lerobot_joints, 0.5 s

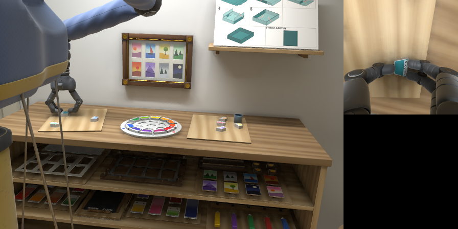R joints 80 10 -107 89 -71 -10 67, 702 99 819, 1 0 -100, -20 98 0, 25, tips 0 -24 159, 15 23 161, -15 23 161. Torso joints 825. Base. Camera -689 -570 1263, 95 12 -29, 13 -99 3
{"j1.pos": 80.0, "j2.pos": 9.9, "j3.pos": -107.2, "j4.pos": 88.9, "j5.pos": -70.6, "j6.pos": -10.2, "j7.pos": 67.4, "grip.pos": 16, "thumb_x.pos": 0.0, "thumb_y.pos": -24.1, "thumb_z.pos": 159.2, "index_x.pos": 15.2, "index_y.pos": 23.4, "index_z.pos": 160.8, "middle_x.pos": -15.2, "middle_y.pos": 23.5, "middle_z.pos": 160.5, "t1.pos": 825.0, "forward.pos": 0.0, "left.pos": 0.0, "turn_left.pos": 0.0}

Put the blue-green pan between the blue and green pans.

{"j1.pos": 80.2, "j2.pos": 9.9, "j3.pos": -107.1, "j4.pos": 89.1, "j5.pos": -70.8, "j6.pos": -10.1, "j7.pos": 67.5, "grip.pos": 6, "thumb_x.pos": 0.0, "thumb_y.pos": -22.1, "thumb_z.pos": 157.4, "index_x.pos": 15.2, "index_y.pos": 20.4, "index_z.pos": 158.8, "middle_x.pos": -15.2, "middle_y.pos": 21.5, "middle_z.pos": 159.5, "t1.pos": 824.9, "forward.pos": 0.0, "left.pos": -0.1, "turn_left.pos": 0.0}
